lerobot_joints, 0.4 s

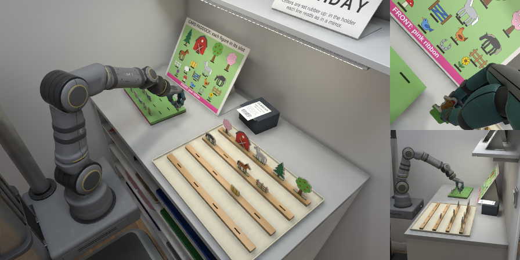R joints -22 5 1 114 -39 26 53, 499 146 84, 9 -1 -100, 100 0 9, 0, tips 12 34 104, 17 46 105, 3 44 105. Torso joints 455. Base. Camera 37 -617 769, 43 59 -68, 80 -59 -1
{"j1.pos": -22.3, "j2.pos": 5.1, "j3.pos": 0.8, "j4.pos": 114.2, "j5.pos": -38.5, "j6.pos": 26.4, "j7.pos": 52.7, "grip.pos": 0, "thumb_x.pos": 12.3, "thumb_y.pos": 34.4, "thumb_z.pos": 104.3, "index_x.pos": 16.8, "index_y.pos": 45.5, "index_z.pos": 105.1, "middle_x.pos": 3.3, "middle_y.pos": 44.4, "middle_z.pos": 105.4, "t1.pos": 454.9, "forward.pos": 0.0, "left.pos": 0.0, "turn_left.pos": 0.0}

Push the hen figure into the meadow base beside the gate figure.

{"j1.pos": -34.2, "j2.pos": 12.1, "j3.pos": 5.9, "j4.pos": 108.0, "j5.pos": -50.2, "j6.pos": 36.4, "j7.pos": 75.2, "grip.pos": 0, "thumb_x.pos": 12.7, "thumb_y.pos": 47.4, "thumb_z.pos": 99.4, "index_x.pos": 17.0, "index_y.pos": 37.9, "index_z.pos": 101.9, "middle_x.pos": 3.7, "middle_y.pos": 38.9, "middle_z.pos": 102.8, "t1.pos": 454.9, "forward.pos": 0.2, "left.pos": -0.1, "turn_left.pos": 0.0}
